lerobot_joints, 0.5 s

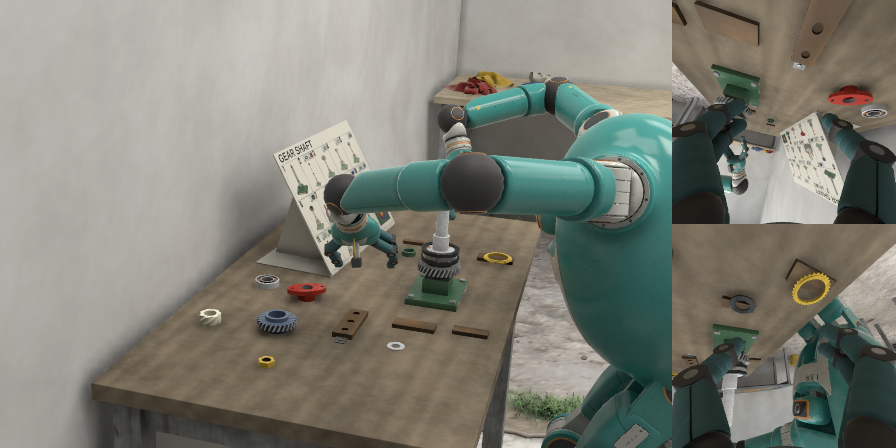R joints 78 92 -59 115 -50 79 8, 355 -239 123, -36 46 -81, -85 -51 9, 84, tips 0 -54 146, 12 48 147, -12 47 147. L joints 108 86 -95 103 -39 52 31, 496 194 133, 0 -66 -75, 97 18 -16, 85, tips 0 52 146, 12 -50 147, -12 -51 147. Torso joints 410. Camera 60 1807 766, 28 -91 -32, -95 -30 3
{"right_j1.pos": 78.0, "right_j2.pos": 91.9, "right_j3.pos": -58.6, "right_j4.pos": 115.4, "right_j5.pos": -50.4, "right_j6.pos": 79.2, "right_j7.pos": 8.3, "right_grip.pos": 67, "right_thumb_x.pos": 0.0, "right_thumb_y.pos": -53.8, "right_thumb_z.pos": 146.0, "right_index_x.pos": 11.5, "right_index_y.pos": 47.5, "right_index_z.pos": 146.9, "right_middle_x.pos": -11.5, "right_middle_y.pos": 47.2, "right_middle_z.pos": 146.7, "left_j1.pos": 108.3, "left_j2.pos": 86.1, "left_j3.pos": -95.2, "left_j4.pos": 102.6, "left_j5.pos": -38.9, "left_j6.pos": 51.6, "left_j7.pos": 30.8, "left_grip.pos": 68, "left_thumb_x.pos": 0.0, "left_thumb_y.pos": 51.8, "left_thumb_z.pos": 145.8, "left_index_x.pos": 11.5, "left_index_y.pos": -50.4, "left_index_z.pos": 147.0, "left_middle_x.pos": -11.5, "left_middle_y.pos": -50.7, "left_middle_z.pos": 146.6, "t1.pos": 410.4}

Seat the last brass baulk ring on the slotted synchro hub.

{"right_j1.pos": 76.8, "right_j2.pos": 85.3, "right_j3.pos": -63.0, "right_j4.pos": 122.1, "right_j5.pos": -60.5, "right_j6.pos": 87.1, "right_j7.pos": -8.2, "right_grip.pos": 62, "right_thumb_x.pos": 0.0, "right_thumb_y.pos": -48.8, "right_thumb_z.pos": 145.8, "right_index_x.pos": 11.5, "right_index_y.pos": 48.1, "right_index_z.pos": 146.5, "right_middle_x.pos": -11.5, "right_middle_y.pos": 48.2, "right_middle_z.pos": 146.7, "left_j1.pos": 100.2, "left_j2.pos": 79.2, "left_j3.pos": -92.5, "left_j4.pos": 78.0, "left_j5.pos": -30.6, "left_j6.pos": 54.5, "left_j7.pos": 19.3, "left_grip.pos": 68, "left_thumb_x.pos": 0.0, "left_thumb_y.pos": 52.7, "left_thumb_z.pos": 145.6, "left_index_x.pos": 11.5, "left_index_y.pos": -49.9, "left_index_z.pos": 146.9, "left_middle_x.pos": -11.5, "left_middle_y.pos": -51.1, "left_middle_z.pos": 146.5, "t1.pos": 410.7}
